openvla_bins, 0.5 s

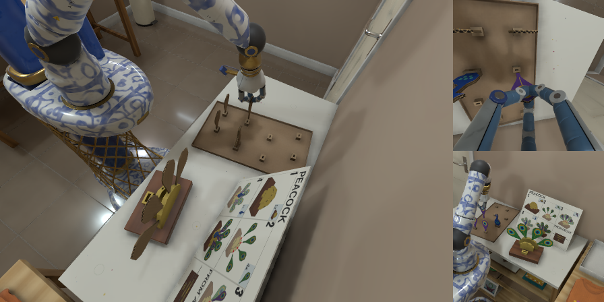R 86 -187 739, 11 32 94, 78 -61 12, 0, tips 0 -5 145, 5 3 146, -9 6 146. Base. Camera 669, 4 -52 -85

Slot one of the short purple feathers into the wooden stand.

127 126 123 127 129 127 80 128 128 128 128 128 128 128 128 128 128 128 128
